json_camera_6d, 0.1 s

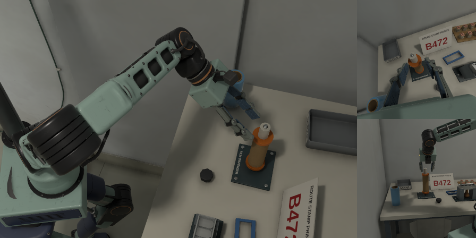R 174 10 1079, 65 60 47, -33 78 -54, 56. Base. Camera 1116, -1 -56 -83
{"arm": {"position": [0.174, 0.010, 1.079], "rotation": [0.686, -0.191, -0.702, -0.332, 0.777, -0.535], "gripper": 0.056}, "base": [0.000, 0.000, 0.000]}

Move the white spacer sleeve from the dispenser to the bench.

{"arm": {"position": [0.203, 0.018, 1.083], "rotation": [0.645, -0.230, -0.728, -0.325, 0.781, -0.534], "gripper": 0.056}, "base": [0.000, 0.000, 0.000]}
